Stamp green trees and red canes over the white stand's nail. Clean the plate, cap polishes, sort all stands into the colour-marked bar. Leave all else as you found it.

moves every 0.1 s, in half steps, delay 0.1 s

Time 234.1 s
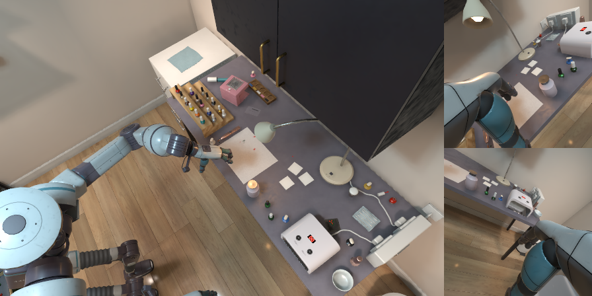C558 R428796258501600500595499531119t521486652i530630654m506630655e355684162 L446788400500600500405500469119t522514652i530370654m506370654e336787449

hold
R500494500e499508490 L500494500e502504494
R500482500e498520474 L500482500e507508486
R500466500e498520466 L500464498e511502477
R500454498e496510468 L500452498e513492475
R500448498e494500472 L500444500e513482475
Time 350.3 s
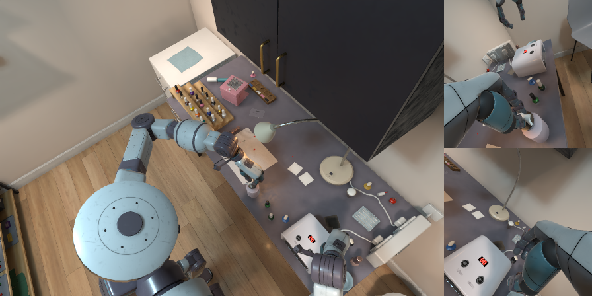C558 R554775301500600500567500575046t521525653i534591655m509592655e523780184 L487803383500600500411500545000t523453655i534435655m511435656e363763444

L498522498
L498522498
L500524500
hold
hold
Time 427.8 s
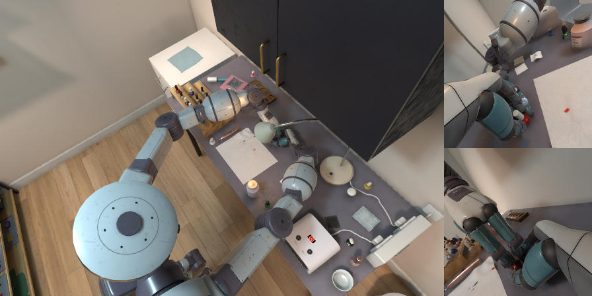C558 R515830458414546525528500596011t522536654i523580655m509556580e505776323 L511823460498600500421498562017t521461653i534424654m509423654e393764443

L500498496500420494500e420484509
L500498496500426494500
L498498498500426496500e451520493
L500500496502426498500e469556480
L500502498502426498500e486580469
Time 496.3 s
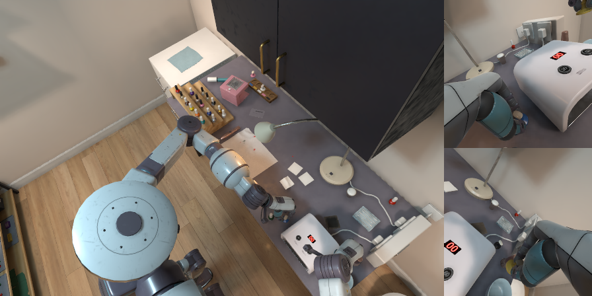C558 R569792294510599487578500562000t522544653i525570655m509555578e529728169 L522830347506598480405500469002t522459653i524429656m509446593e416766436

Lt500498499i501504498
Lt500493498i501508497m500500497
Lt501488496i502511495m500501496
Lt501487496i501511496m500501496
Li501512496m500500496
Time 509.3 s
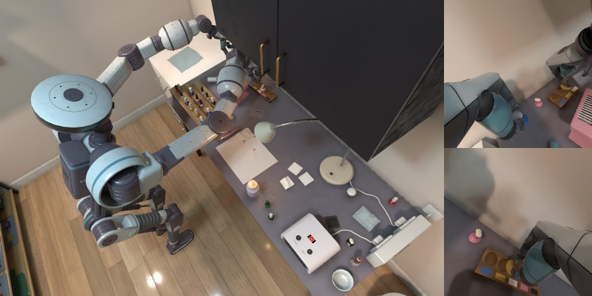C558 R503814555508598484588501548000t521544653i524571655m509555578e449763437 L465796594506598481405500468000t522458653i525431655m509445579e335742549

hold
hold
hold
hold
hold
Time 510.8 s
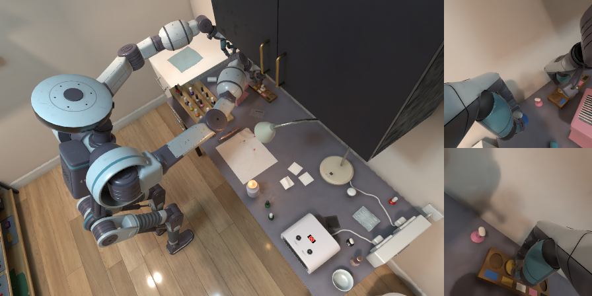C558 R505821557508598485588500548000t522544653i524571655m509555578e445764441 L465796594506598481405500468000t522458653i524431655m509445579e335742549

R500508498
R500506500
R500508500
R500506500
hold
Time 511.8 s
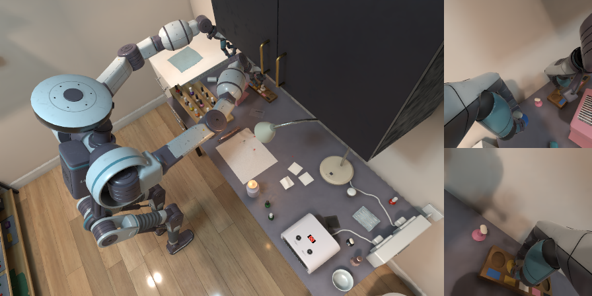C558 R505823557509598485588500548000t522544653i524570655m509555578e444765441 L465796594506598481405500468000t522458653i524431655m509445579e335742549

Rt500501500i500499500
Rt500499500i500501500
hold
Rt500498500i500502500
hold
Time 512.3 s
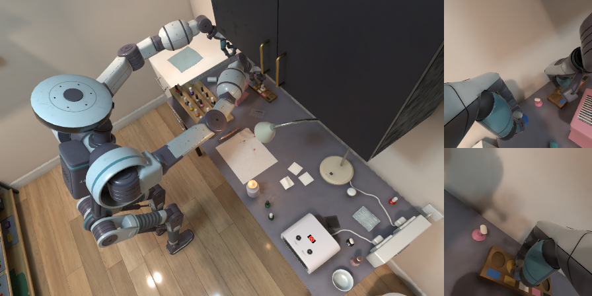C558 R505823557509598485588500548000t522543653i524571655m509555578e444764441 L465796594506598481405500468000t522458653i524431655m509445579e335742549

Rt500493500i499507500m500500501
Rt500491500i499510500m500500502
Rt499491501i498511500m500499508
Rt499493501i498510501m500499506
Rt499493501i498509501m500499509
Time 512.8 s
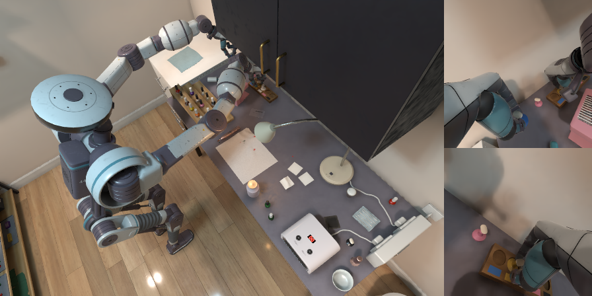C558 R505823557508598485588500548010t521536653i523578654m509554585e444764441 L465796594506598481405500468000t522458653i524431655m509445579e335742549

Ri499508501
R502502500t500494500i499508501m499500506e506490500
Rt501500500i499504501e508488498
Rt501507499i500498500
R500500500t501517497i502487497m500500498
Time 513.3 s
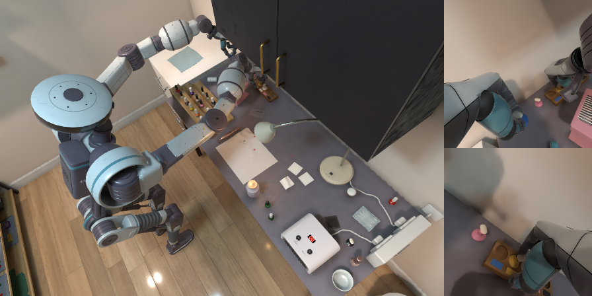C558 R505823557509598485588500548017t521532653i522585655m508554592e446763441 L465796594506598481405500468000t522458653i524431655m509445579e335742549

Rt502525494i504477494m500500496
Rt502526492i504475492
Rt502524493i504477493m500500496
Rt499500500i500498500m500500503
Rt500498500i500499500m500500503
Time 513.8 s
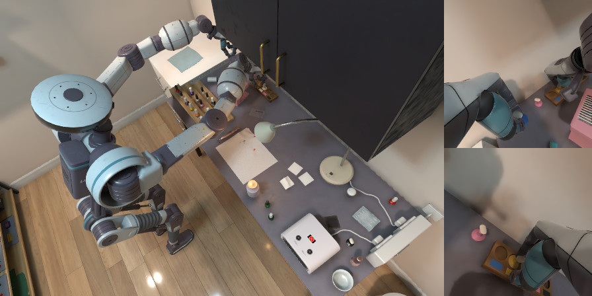C558 R505823557509598485588500548013t522535653i523583655m508554588e446763441 L465796594506598481405500468000t522458653i524431655m509445579e335742549

R500500500e504492500
R500498500t500496500i500501500m500501503e506488500
R500496500t500498500e506488500
Re504492500
hold
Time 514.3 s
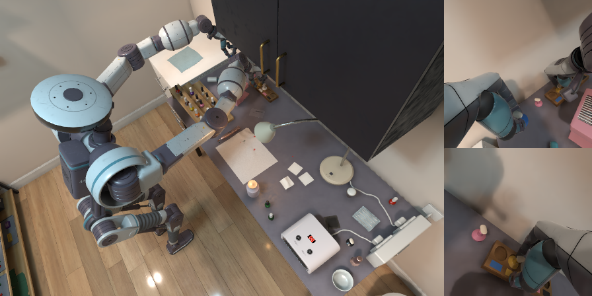C558 R505823557509598485588500548017t521532653i523584655m508555593e447761441 L465796594506598481405500468000t522458653i524431655m509445579e335742549

hold
hold
R500480502i500501500e508486500
R498460504t500499500e516472499
R502448496500500498500e525474486
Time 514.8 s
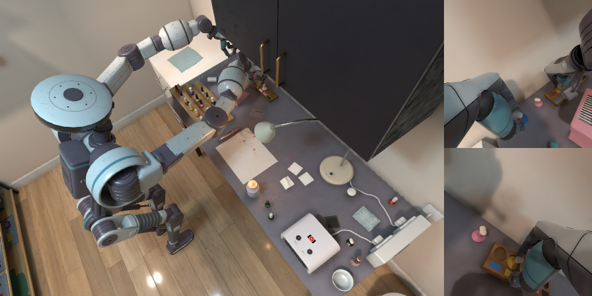C558 R505819558509598485588500548018t521532653i523585655m508555593e448758440 L466796594506598481405500468000t522458653i524431655m509445579e335742549

R507456478502500496500e542490467
R519468447502498494500
R531480418501496490500 L504502498
R536486400503496488500 L517506485
R536488396503496488500 L532510472
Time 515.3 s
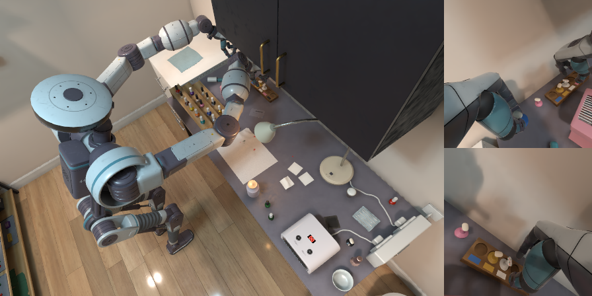C558 R510811543517598487586491550019t521531653i523585655m508555593e465761420 L467796593506598481405500468000t522458653i524431655m509445579e336742549

R538486396503496488500e567512382 L551518457
R538486396501494488500e559506384 L565522446
R538486396501496486500e549504387 L574526437
R538488394503496486500e543502385 L574526437
R538488394503498488500e535500386 L570528440
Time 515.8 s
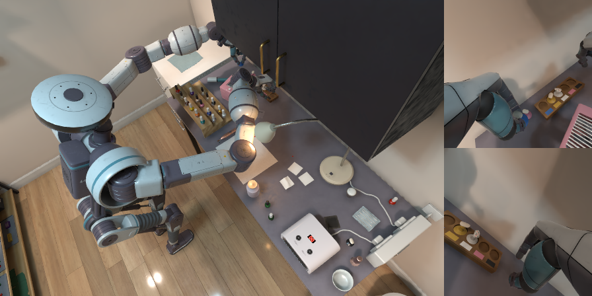C558 R519807515531595492582478553019t521531653i523585655m508555593e479763389 L483802579506598480405499468000t522458653i524431655m509445579e348745544

R536490394501498488500e529500390 L565530444
R536492396501500488500e522498394 L551534457
R536496396501502488500e518496395 L534542470
R536496396501504488500e512494397 L521544483500500498500
R534498396501504488500e508494399 L513548487
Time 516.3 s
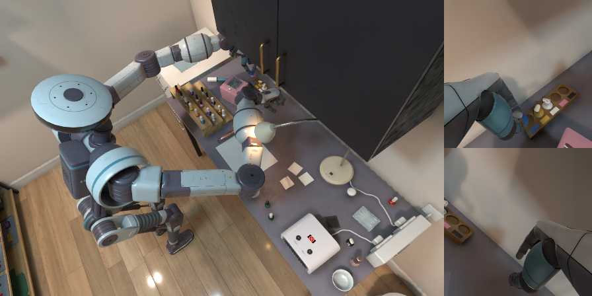C558 R529805487542591494579467552019t521531653i523585655m508555593e484763360 L495812568506598480405499468000t522458653i524431655m509445579e359749538

R536498396501506488500e502494402 L513542489
R536502396501506488500e498492404 L511540489
R536502396501508490500e494492406 L506526494
R536504396502508492500e493488410
R536506398502510492500e491486414
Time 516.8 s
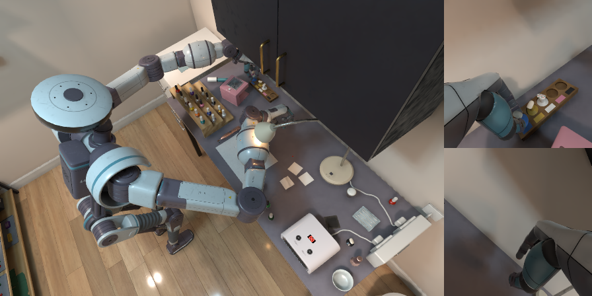C558 R537805462550587493578459548019t521531653i523585655m508555593e484761339 L497820566507598480405500468000t522458653i524431655m509445579e361753535

R536508398502512492500e487486419
R534512398500512494500e485486425
R536512398500512496500e483482427
R536514398498512498500e484480431
R538512397498514500500e482480435
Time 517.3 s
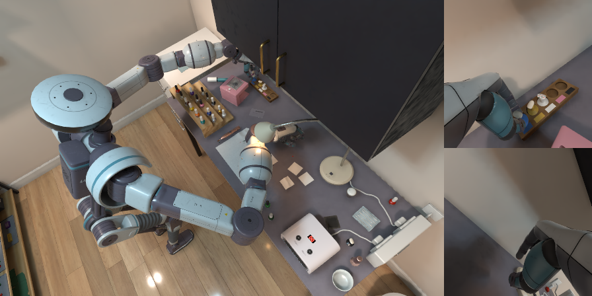C558 R547808432553584488580454539019t521531653i523585655m508555593e479756314 L497819566507598480405500468000t522458653i524431655m509445579e361753535

R536512398498514502500e482476439
R536512398498512502500
R538514397498512504500
R540514399498512506500
R540512399496510508500
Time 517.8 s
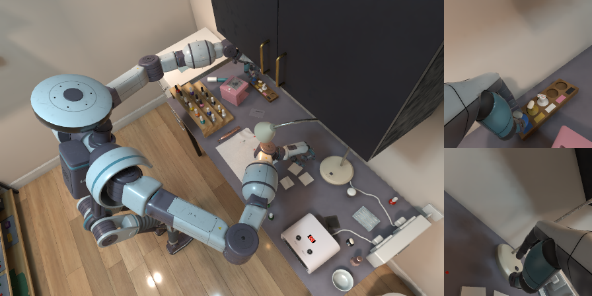C558 R557811405549585481585457530019t521531653i523585655m508555593e474750299 L497819566507598480405500468000t522458653i524431655m509445579e361753535

R540510399495508510500
R540506399495506512500e479462451
R540508397497506512500e479460455
R542506397497506512500
R542506397495504514500
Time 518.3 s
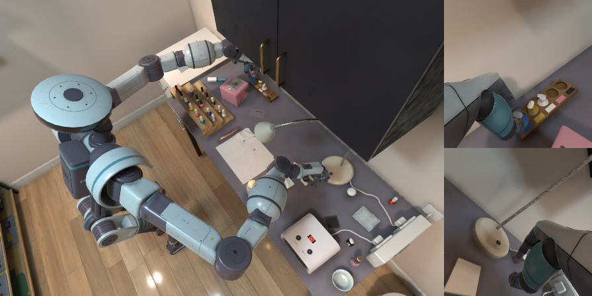C558 R567814378539589475591468526019t521531653i523585655m508555593e468741286 L497819566507598480405500468000t522458653i524431655m509445579e361753535

R542504399495502516500
R544500399497500516500
R546498399497498516500
R544496399495496516500
R544496399495496516500
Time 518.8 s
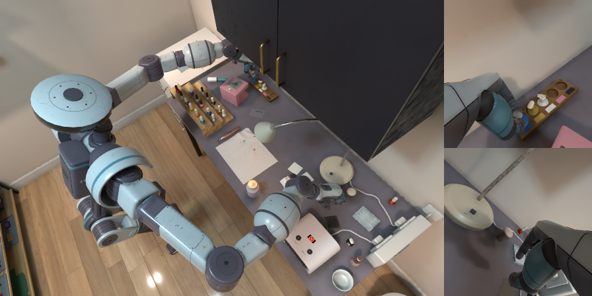C558 R577815351525592471595483528019t521531653i523585655m508555593e462735278 L497819566507598480405500468000t522458653i524431655m509445579e361753535

R544496397497496516500
R544498399497496516500
R542498405495496516500
R533498422497496512500
R525498444498498508500
